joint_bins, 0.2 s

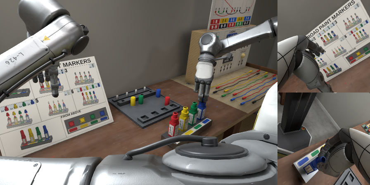R joints 95 84 -117 99 -36 69 67, 479 -325 133, 0 -1 -100, -51 86 -1, 9, tips 16 37 133, 25 63 135, 6 61 134, -11 46 60. L joints 64 61 -39 123 61 -98 65, 635 227 274, 0 0 -100, -100 0 0, 104, tips 9 10 133, 25 -112 135, 7 -113 135, -11 -113 131. Torso joints 690. Base. Camera 41 371 530, 70 -56 -44, -61 -79 3

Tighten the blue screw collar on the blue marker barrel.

127 146 126 145 130 90 173 0 129 123 130 128 131 129 128 129 129 128 128 128 128 128 128 127 128 128 128 255 128 128 128 128 128 128 128 128 128 128 128 128 128 128 128 128
